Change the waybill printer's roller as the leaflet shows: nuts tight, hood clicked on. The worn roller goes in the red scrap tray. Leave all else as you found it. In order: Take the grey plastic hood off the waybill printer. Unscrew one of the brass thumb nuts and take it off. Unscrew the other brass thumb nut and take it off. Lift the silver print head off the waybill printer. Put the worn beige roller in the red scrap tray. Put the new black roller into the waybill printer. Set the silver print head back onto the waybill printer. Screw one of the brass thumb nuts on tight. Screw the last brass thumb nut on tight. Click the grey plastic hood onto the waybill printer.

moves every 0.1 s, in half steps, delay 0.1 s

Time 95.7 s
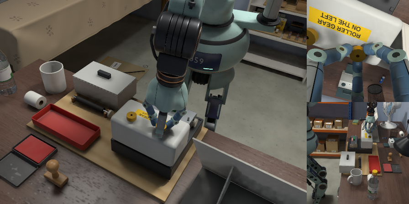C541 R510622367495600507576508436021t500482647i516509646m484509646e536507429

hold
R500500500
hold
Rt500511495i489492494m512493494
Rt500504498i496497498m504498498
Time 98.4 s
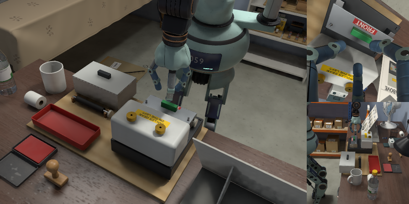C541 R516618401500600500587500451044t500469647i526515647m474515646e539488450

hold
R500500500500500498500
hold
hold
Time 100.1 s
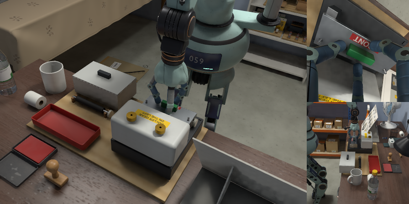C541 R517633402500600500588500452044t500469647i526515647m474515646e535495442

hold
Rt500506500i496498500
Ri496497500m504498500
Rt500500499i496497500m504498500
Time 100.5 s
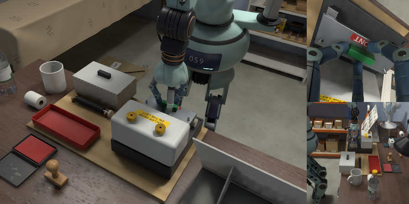C541 R517633402500600500588500452035t500475647i522513647m477513646e535495442

Ri496497500m504498500
Ri495498500m504498500
Ri495498500m504498500
Ri495498500m504498500
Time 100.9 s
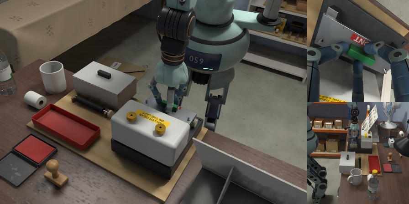C541 R517633402500600500588500452028t500474646i517510647m482511646e535495442

Ri495497500m504498500
Ri495497500m504497500
Ri499499499m504497500
Ri497498498m501499499
Rt500506498i490495495m508496496
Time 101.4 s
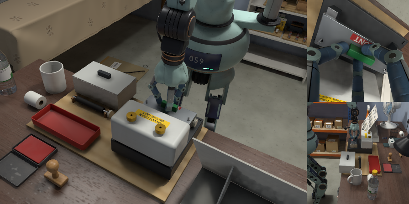C541 R517633402500600500588500452022t500474646i514507647m486508647e535495442

Rt500511496i485492492m513493492
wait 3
R496498502
R494496505
R496492502
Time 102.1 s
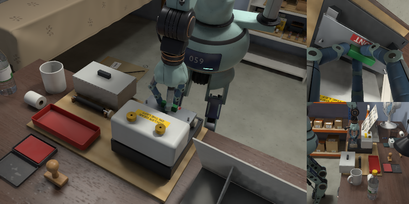C541 R517633403500600500588500452018t500477646i512506646m487506646e535495442

R498488502
R498482500t500506497i485493492m513495493
R500478500t500506498i484493491m514495493
R500472500t500506497i482492489m516494491
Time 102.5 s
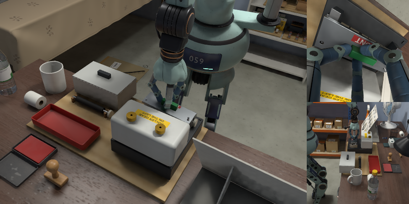C541 R516631403500600500588500452016t500480644i512506646m487506646e536494443

R500460500t500508497i480491488m518493490
R500442500t500506497i482493489m517494491
R497430494t500504499i485495492m514496493
R482444468506500495500i484495491m515496492
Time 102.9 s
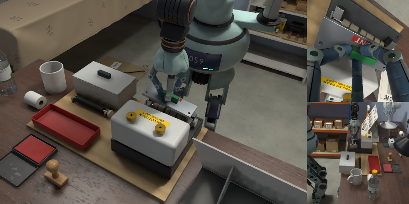C541 R516622403500600500588500452015t500480644i512505646m487506645e538489449

R466470435513500492500t500506497i482494489m517495491
R458492418515500490500t500508496i480493488m519495490
R459502420513498490500t500509496i479493487m520494489
R469504443509498493500t500508497
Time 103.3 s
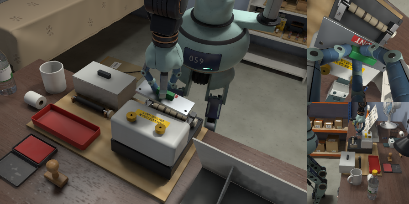C541 R510614391504600508588500452015t500480644i511505646m487506645e535493444

R482504464506500495500m520495489
R492502483
R497500494500500500500i479493487
Ri478493487
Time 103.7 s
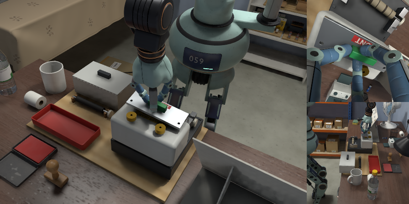C541 R506615382508599513588499453015t500481644i511506646m487506645e531501437

hold
R500500500
R498506502
R496514502
R496518502t500506497m521496489
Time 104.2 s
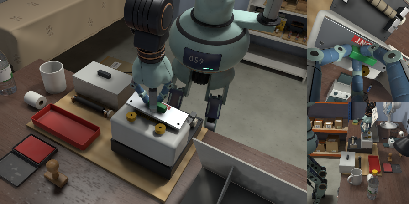C541 R506616382508599513588499453015t500481644i511506646m487506645e531501437

R496516502
Ri478494487
R498502500m520496489
hold
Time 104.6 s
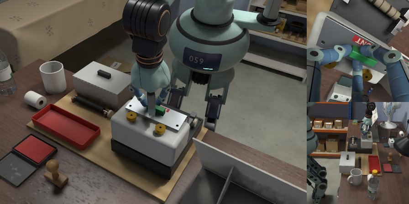C541 R505619383508599513588499453015t500480644i511506646m487506645e530502436

R500500500t500506498m520497490
Rt500504498i484494491m514495493
Rt500501499i494498497m505499498
Rt500499500i501501500m499501500
Rt500497500i503502500m498502500
Rt500495500i504503500m496503500
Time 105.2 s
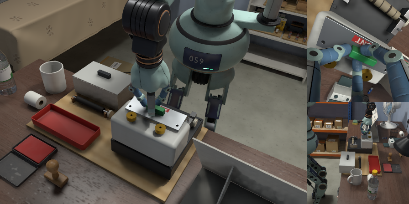C541 R505619383508599513588499453017t500479645i512506646m486507646e530503436

Rt500489501i514509500m488508500
Rt500493501
Rt500497501i509506500
Rt500500501i503502500m497502501
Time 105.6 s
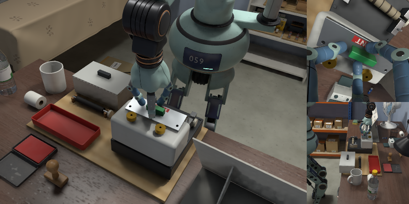C541 R505619383508599513588499453039t500470645i523513646m477513646e530503436

hold
R500498500
hold
R500496500
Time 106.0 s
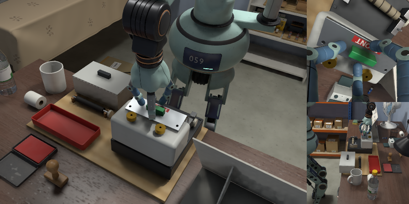C541 R505618383508599513588499453044t500470646i526515646m473515647e530502436

R498482498
R498468498500504500500
R505466506500524504500
R514472517501546508500
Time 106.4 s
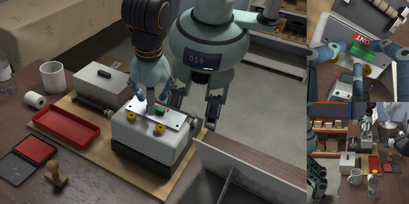C541 R505614383508599512586499450044t500470646i526515646m474515647e531501437

R521482526499560510500
R522494530499566510500
R522500532499568508500
R522500532499568508500
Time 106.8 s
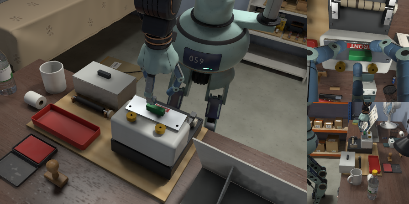C541 R509611389505600508550505413044t500470646i526515646m474515647e535493444

R524500531499568508500
R524500531497566506500
R522498532496566504500
R522500532496568504500
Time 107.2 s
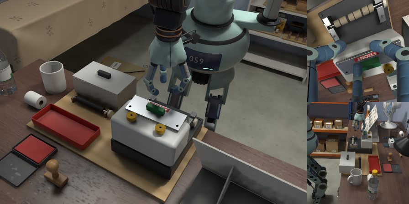C541 R514611395503600504508504400044t500470646i526515646m474515647e538489449

R524512531496568504500
R522528530496564504500
R514554520496546502500
R509574511498528502500
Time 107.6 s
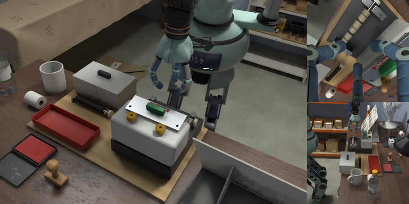C541 R518615402500600501460501408044t500470646i526515646m474515647e541486453

R504566504
R502544502500504500500
R500522502
hold
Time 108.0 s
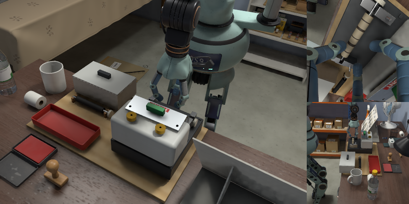C541 R519628403500600500452500412044t500470646i526515646m474515647e538492445

hold
hold
R498512500
R498526500
R498534500
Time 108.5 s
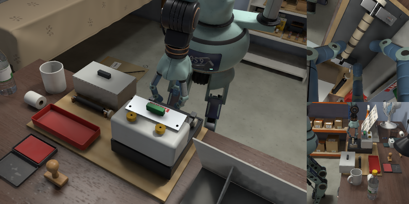C541 R519630403500600500452500412044t500470646i526515646m474515647e537493443

R498538500
R498538500
R500534500
R500528502
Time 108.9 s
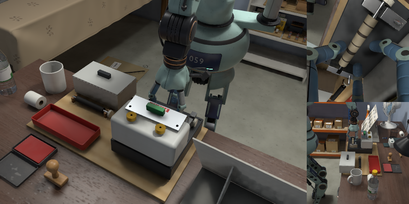C541 R518637403500600500452500412044t500470646i526515646m474515647e535497439

R500524502
R500514500
hold
hold
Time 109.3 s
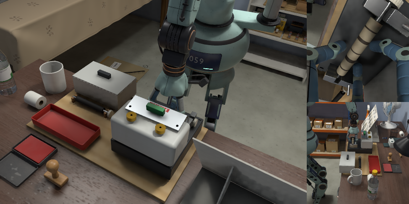C541 R518642403500600500452500412044t500470646i526515646m474515647e534500436

hold
Rt500504500i496498500m505498500
hold
Rt500504500i496498500m505497500
Rt500504500i496498500m505497500
Rt500504500i496498500m505497500
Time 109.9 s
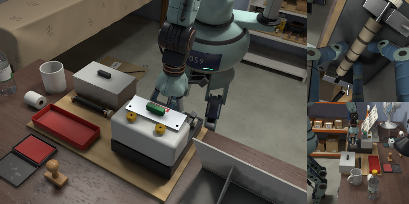C541 R518642403500600500452500412035t500475646i522513646m479512647e534500436

Rt500504500i496498500m505497499
Rt500502500i496498500m505497499
Rt500499500i496497500m501499500
Ri496497500
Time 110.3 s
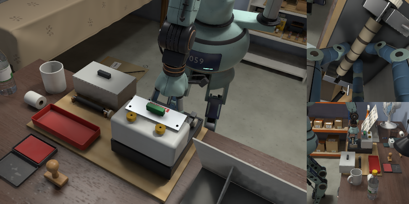C541 R518642403500600500452500412027t500477647i518511647m483510647e534500436

Ri496497500
Ri495497500
Ri495496500
Ri494496499
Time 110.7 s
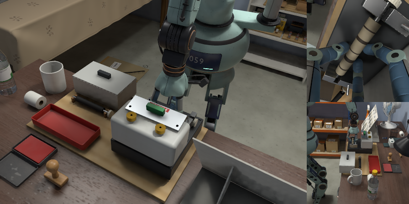C541 R518642403500600500452500412025t500475647i514509648m483510647e534500436

Ri493495499
Ri493495499
Ri493494499
Ri492494498
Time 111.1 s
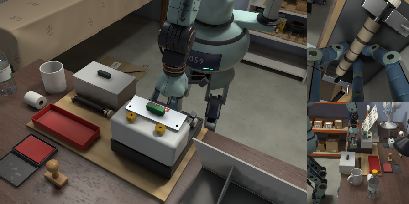C541 R518642403500600500452500412023t500475647i511508649m483510647e534500436

Rt500504499i492494495m505497498
Rt500509497i487490491m511494495
Rt500514494i482487486m516491491
R500500502t500514494
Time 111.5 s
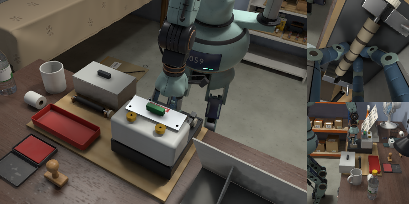C541 R518642403500600500452500412014t500477647i505508646m490508644e534500436

Rt500514494i485487489m511492494
hold
hold
R500488502m509492494
